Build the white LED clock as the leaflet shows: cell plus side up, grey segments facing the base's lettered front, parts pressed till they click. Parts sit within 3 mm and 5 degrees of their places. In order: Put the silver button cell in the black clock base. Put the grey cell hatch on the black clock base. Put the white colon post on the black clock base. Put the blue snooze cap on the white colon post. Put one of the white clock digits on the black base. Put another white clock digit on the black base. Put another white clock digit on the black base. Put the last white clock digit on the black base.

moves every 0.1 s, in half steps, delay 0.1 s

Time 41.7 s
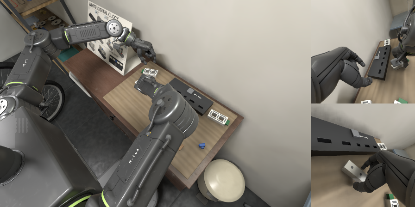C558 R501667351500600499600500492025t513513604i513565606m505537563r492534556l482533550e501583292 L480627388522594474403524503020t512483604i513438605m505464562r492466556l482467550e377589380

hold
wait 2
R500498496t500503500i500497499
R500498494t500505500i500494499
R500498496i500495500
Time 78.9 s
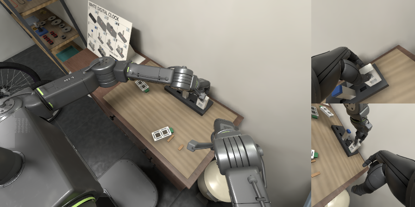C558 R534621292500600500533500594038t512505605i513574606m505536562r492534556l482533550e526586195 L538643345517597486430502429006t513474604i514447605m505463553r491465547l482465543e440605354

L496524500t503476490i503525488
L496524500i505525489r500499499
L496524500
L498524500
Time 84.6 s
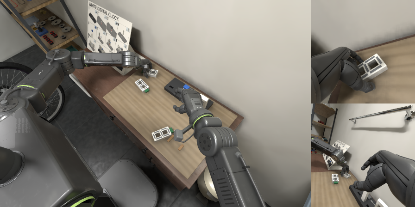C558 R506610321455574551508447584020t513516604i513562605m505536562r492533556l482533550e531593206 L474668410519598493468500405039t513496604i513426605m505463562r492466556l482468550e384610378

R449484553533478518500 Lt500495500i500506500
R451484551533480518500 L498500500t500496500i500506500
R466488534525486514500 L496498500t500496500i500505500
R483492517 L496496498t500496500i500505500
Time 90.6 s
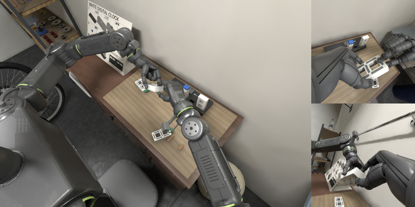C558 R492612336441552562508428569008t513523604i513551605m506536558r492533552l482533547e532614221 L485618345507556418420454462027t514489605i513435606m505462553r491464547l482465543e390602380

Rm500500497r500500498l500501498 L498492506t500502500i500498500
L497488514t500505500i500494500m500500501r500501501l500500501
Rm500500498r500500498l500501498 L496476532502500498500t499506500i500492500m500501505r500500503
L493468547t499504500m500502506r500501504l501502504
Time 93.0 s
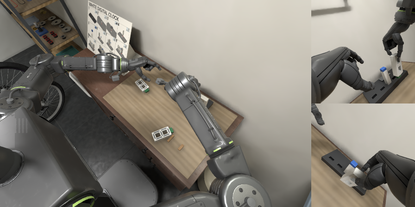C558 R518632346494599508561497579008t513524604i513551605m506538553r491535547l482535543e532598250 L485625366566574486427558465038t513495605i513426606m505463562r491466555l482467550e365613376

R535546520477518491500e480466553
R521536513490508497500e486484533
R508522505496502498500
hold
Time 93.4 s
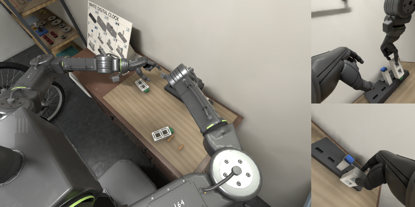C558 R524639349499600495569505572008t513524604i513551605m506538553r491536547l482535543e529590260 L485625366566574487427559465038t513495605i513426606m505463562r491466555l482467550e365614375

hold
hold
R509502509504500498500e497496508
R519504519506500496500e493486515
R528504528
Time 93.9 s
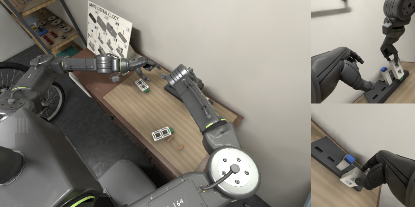C558 R524640349500600495569504572008t513524604i513551605m506538553r491536547l482535543e528590261 L485625366566574487427559465038t513495605i513426606m505463562r491466555l482467550e365614376

R530502526504500498500
R521502519
hold
R502502500
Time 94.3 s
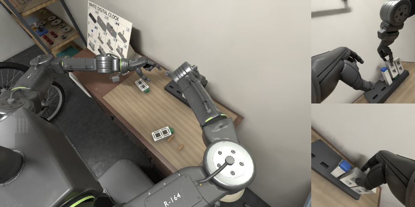C558 R529641354501600497569502572008t513524604i513551605m506538553r491536547l482535543e527589264 L485625367566574487427559465038t513495605i513426606m505463562r491466555l482467550e365614375

R500502498
R500504498
R500506498
hold
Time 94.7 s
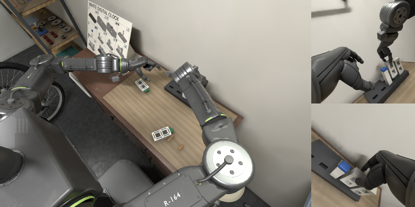C558 R529641355501600497569501572008t513524604i513551605m506538553r491536547l482535543e527589264 L485625366566574487427559465038t513495605i513426606m505463562r491466555l482467550e365614375

hold
hold
hold
Rt503514496
hold
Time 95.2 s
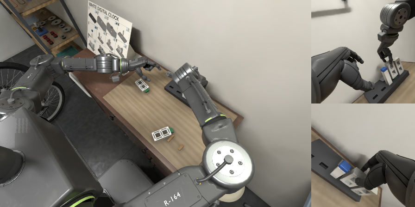C558 R529642355501600497569501572008t513524604i513551605m506538553r491536547l482535543e527590264 L485625366566574487427559465038t513495605i513426606m505463562r491466555l482467550e365614375

R500500496
hold
hold
R500504498t502521492i504479491
R500512498t502525490i504476488
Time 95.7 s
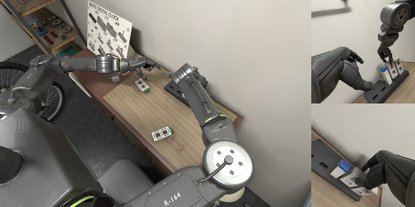C558 R529642355501600497569501572008t514524604i513551605m506538553r491536547l482535543e527590264 L485625366566574487427559465038t513495605i513426606m505463562r491466555l482467550e365614375

R500520498t502526490i505475488
R500526496
R500526496
R500524496
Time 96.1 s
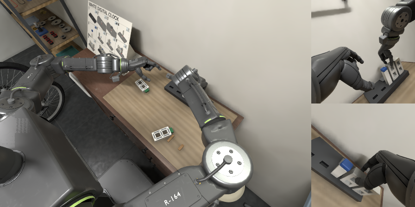C558 R529645355501600498569501572007t513524604i513551605m506538553r491536547l482535543e527591264 L485625366566574487427559465038t513495605i513426606m505463562r491466555l482467550e365614375

hold
hold
hold
R500520496
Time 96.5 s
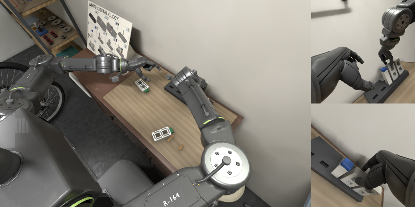C558 R529646355502600498569500572007t513525604i513551605m506538553r491536547l482535543e527592264 L485625366566574487427559465038t513495605i513426606m505463562r491466555l482467550e365614376

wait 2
R500518498t501513496i502486495 L502506502508500493500t500495500i500503500
R500514498t500499500i500499500 L500510504517498485500t500490500i500509500
R500510496i500501500 L501514508525498478500t500489500i500510500
R500500496t500499500i500501500 L499516508528498476500t500501500i500499500
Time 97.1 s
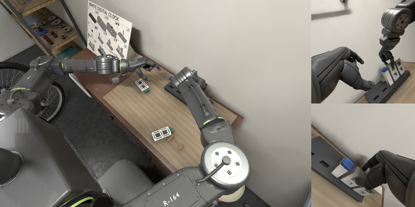C558 R529647355501600498569501572008t513524604i513551605m506538553r491536547l482535543e527592264 L485626367569572490429563467032t513491605i513429606m505463562r491466555l482467550e365616375

R498484496t500499500i500503500 L498514506526498476500t500494499i500505499m500500499r500500499
R498474496t500498500i500503500 L496512504523498480500t500500499m500500501r500499500
R496454494500498500500t500492500i500510500m500500502r500500502l500499503 L498508502515500487500t500496500i500505500r500499500
R489436489500492500500t500487500i500515500m500499506r500499503l500499502 L500504502508500493500t500496500i501504500m500500501r501500500
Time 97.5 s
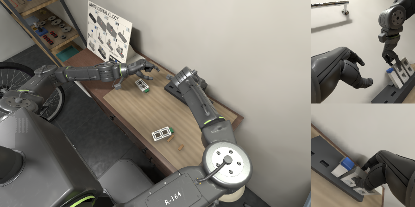C558 R529646355501600497569501572012t513522604i513554605m506538553r491536547l482535543e527592264 L485628369578563501439576477022t513485604i513436605m505463562r491466555l482467550e363626370

R468432464500472500500t500483500i500518500m500498506r500498506l501498504 L500502500t500499500i500501500r500501500
R440446436500450502500t500488500i500513500m500499506l500499502e527470426
R422478413500434502500t500494500m500500504r500500503l501498503
R413512404500428504500r500500502l501499502 Li500499500
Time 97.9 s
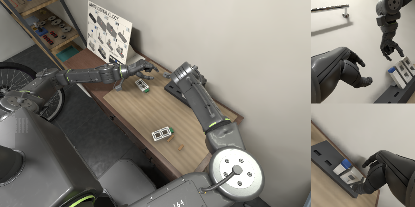C558 R525636350502600498559501581036t513506604i513572606m506536559r491534552l482533546e529587258 L485629370579561503441578480019t513483604i513439605m505464563r492467555l482467550e362628369

R411538404500426504500r500500502l501499502
R412550406498426504500
R412556406498426504500r500500501l500500501e511528425
R414560408498428504500e507528431
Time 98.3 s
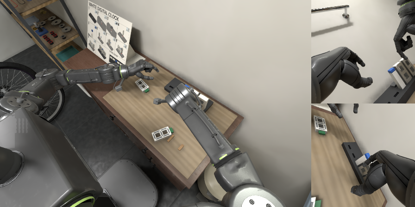C558 R510639334502600499520501598039t513504604i513574606m506536562r492534555l482532549e534590241 L485629369579561503441578480020t513484604i513438605m505464563r492467555l482467550e362628369

R420570413500434504500e504528442
R429580423500442504500l500501501
R442580438498452504500
R455568451498464504500
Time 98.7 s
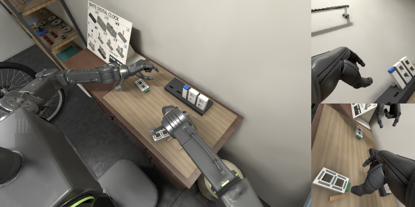C558 R497651319501600500480500598039t513504604i513574606m506536562r492534555l482532550e535595231 L485629369579561503441578480020t513484604i513438605m505464563r492467555l482467550e363628369

R470544470498478502500
hold
R494506494500496500500
hold
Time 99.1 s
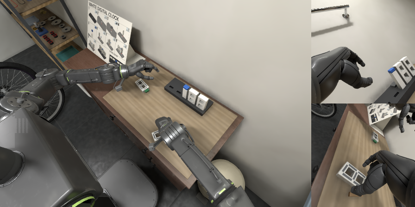C558 R491660313500600499464501593039t513504604i513574606m506536562r492534555l482533550e535599228 L485629369579561503441578480020t513484604i513438605m505464563r492467555l482467550e363628369

hold
R498516498
R498532500
R498542500
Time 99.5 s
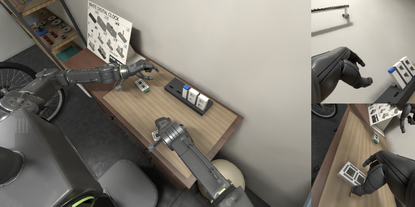C558 R491661313500600499464501593039t513504604i513574606m506536562r492534555l482533550e535599228 L485629369579561503441578480020t513484604i513438605m505464563r492467555l482467550e363628369

R500538500
R498524498
hold
hold
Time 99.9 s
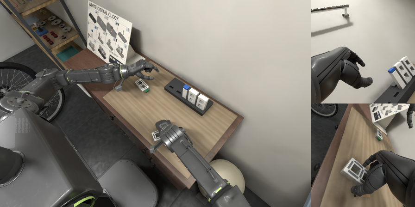C558 R490667313500600499464501593039t513504604i513574606m506536562r492534555l482533550e534603229 L485629369579561503441578480020t513484604i513438605m505464563r492467555l482467550e363628369

hold
hold
hold
R500500500
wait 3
R500498500t500503500i500498500 L485500485504500498500
Rt500506500i500496500 L470502470506500496500
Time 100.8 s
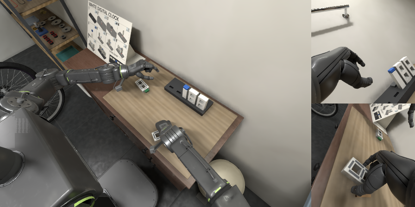C558 R490668313500600499464501593039t513504604i513574606m506536562r492534555l482533550e534603229 L485629369579561503441578480020t513484604i513438605m505464563r492467555l482467550e363628369

Ri500496500 L453504457508500493500
R498498498t500505500i500496500 L449504451509500491500
Rt500504500i500496500 L451504453509500491500
R498496498t500504500i500495500 L459504461507500491500
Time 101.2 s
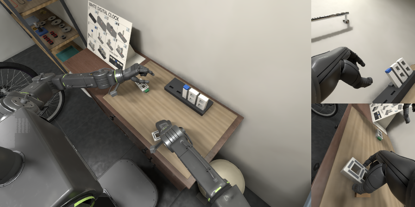C558 R491667313500600499464501593031t513510604i513570606m506536562r492534555l482533550e534603229 L479629364581558505443581483020t513484604i513438605m505464563r492467555l482467550e356632365

R498492498t500503500i500495500 L474504474
R498484498t500504500i500495500 L487502487502500498500
R500462500t500501500i500498500
R500440506500502502500t500508499i500492499m500500499r500500499l500500499
